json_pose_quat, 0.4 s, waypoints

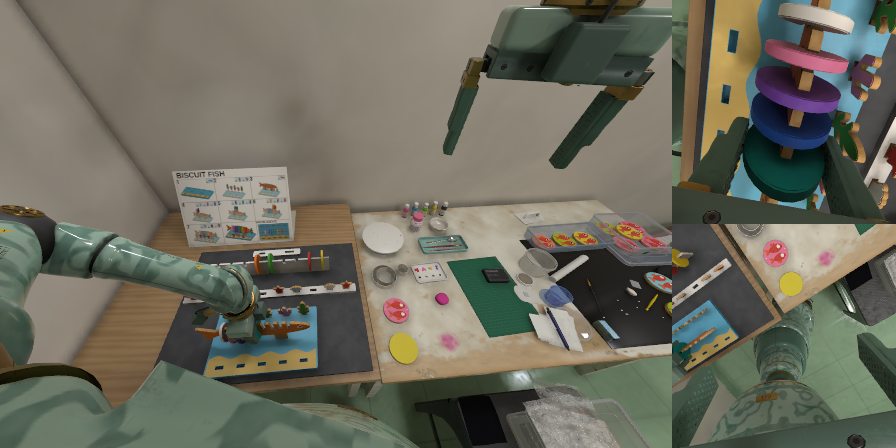R 398 -105 594, 0 0 -100, 0 -100 0, 110. L 259 280 113, 0 -1 -100, 94 34 0, 54. Base. Camera 105 21 721, 67 18 -71, 26 -96 0
{"right": {"position": [0.398, -0.105, 0.594], "rotation": [0.000, -1.000, 0.000, 0.001], "gripper": 0.110}, "left": {"position": [0.259, 0.280, 0.113], "rotation": [0.003, 0.573, 0.820, -0.003], "gripper": 0.054}, "base": [0.000, 0.000, 0.000]}

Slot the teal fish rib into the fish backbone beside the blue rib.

{"right": {"position": [0.398, -0.105, 0.593], "rotation": [0.000, -1.000, 0.000, 0.000]}, "left": {"position": [0.259, 0.280, 0.097], "rotation": [0.002, 0.573, 0.819, -0.001], "gripper": 0.053}}
